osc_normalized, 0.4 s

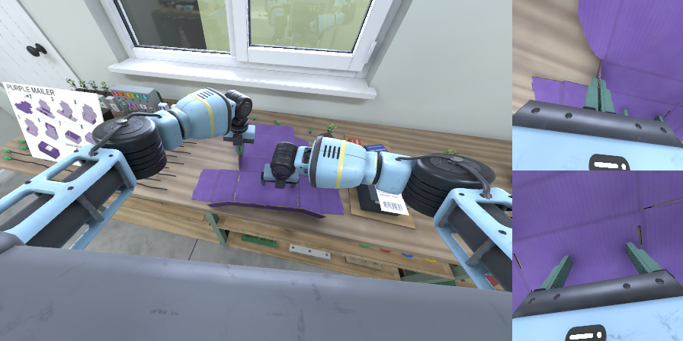R 532 -46 17, 26 0 -96, -2 -100 0, 99. L 637 111 70, 1 3 -100, -2 -100 -3, 2. Base. Head 5 52. Camera 157 7 563, 62 5 -78, 9 -100 0

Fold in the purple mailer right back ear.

[0.006, 0.002, -0.013, 0.000, 0.000, 0.000, -0.82, -0.143, 0.000, 0.054, -0.015, -0.190, 0.003, 0.93, 0.000, 0.000, 0.000, 0.000, 0.000]
